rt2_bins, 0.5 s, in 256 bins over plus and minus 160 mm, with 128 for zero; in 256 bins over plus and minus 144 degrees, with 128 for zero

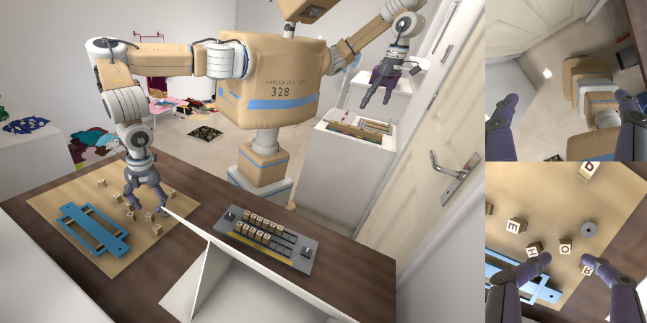R 171 -567 808, 0 0 -100, 62 79 0, 39, tips 0 -28 146, 0 28 147. L 308 201 1090, 0 0 -100, 0 -100 0, 126, tips 0 75 146, 0 -74 147. Base. Camera 693 -632 1292, -68 50 -54, 54 84 10

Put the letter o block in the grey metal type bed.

0 127 129 117 128 128 128 177 128 128 128 128 128 128 128 128 128 128 128 128 0 128 128 128 128 128 128 128 128 128
